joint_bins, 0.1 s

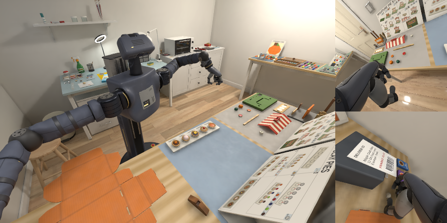R joints 95 107 -100 72 53 -87 96, 180 -830 18, 0 0 -100, -62 -79 0, 15, tips 17 26 106, 17 68 108, 6 44 74, -10 41 66, -22 39 59. L joints 88 105 -64 127 84 -78 35, 381 450 172, 0 0 -100, -98 -20 0, 12, tips 17 -27 107, 17 -66 108, 6 -43 74, -10 -40 66, -22 -39 60. Torso joints 552. Base. Camera 650 -549 621, -47 67 -57, 83 56 -3

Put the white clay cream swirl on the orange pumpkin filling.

128 128 126 129 129 130 130 22 128 128 128 128 128 128 128 128 128 128 128 128 128 128 128 128 128 128 128 128 128 128 32 128 128 128 128 128 128 128 128 128 128 128 128 128 128 128 128 128 128 128
